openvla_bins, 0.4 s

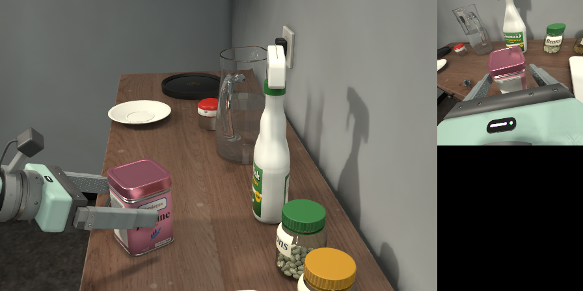R -129 82 734, 76 13 64, 57 35 -74, 98. Base. Camera 465, 0 -90 -43

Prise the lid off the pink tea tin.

128 128 127 128 128 128 101 128 128 128
